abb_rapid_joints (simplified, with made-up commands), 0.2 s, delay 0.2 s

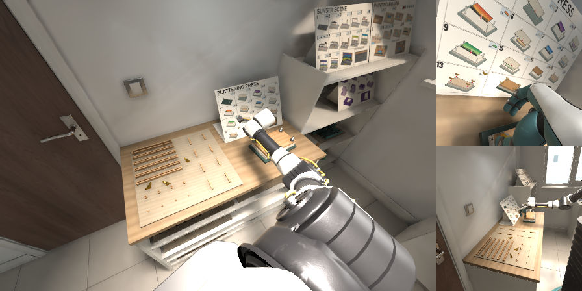R joints 13 46 69 21 -58 41, 447 -643 73, 0 0 -100, 66 -75 0, 42, tips 15 15 125, 24 72 125, 7 72 125, -10 40 66, -21 39 59. Torso joints 424. Base. Head -40 46. Camera 54 -58 707, 53 -44 -72, -64 -77 0
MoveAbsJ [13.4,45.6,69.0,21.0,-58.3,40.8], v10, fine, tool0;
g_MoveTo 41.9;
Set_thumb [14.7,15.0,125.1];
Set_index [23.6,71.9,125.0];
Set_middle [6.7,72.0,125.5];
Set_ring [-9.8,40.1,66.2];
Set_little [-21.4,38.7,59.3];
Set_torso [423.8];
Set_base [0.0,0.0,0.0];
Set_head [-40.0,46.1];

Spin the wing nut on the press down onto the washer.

MoveAbsJ [0.4,56.5,81.6,28.7,-59.1,50.6], v300, fine, tool0;
g_MoveTo 32.5;
Set_thumb [16.6,23.7,124.5];
Set_index [23.6,71.8,125.0];
Set_middle [6.7,72.3,124.7];
Set_ring [-9.9,40.1,65.6];
Set_little [-21.1,38.6,59.2];
Set_base [0.1,-0.2,0.0];
